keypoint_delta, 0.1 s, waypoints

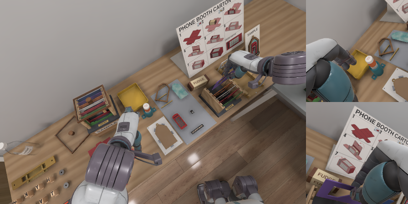R 291 590 374, -6 99 10, -36 -12 93, 0, tips 21 47 153, 26 65 155, 9 56 79. L -117 551 109, 0 100 0, 13 0 -99, 119, tips 21 14 152, 30 -130 154, 6 -130 154. Base. Camera 790, -9 92 38, 100 10 0

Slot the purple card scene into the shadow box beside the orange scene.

R497516497498500500498500500t501510497i501489496m500500500 L501500500 B500500500
